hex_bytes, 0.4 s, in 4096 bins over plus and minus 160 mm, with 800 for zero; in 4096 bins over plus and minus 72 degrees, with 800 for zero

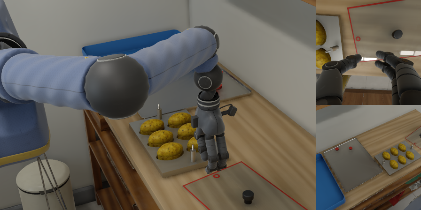R 94 852 1247, -1 100 1, 34 1 -94, 38, tips 0 -31 177, 15 30 178, -15 30 178. Base. Camera 958, -3 47 88, 100 6 0

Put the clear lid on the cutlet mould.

A64B6C8E57F67FA722CC28008187FA8007E77FD8007EA7F9800800800
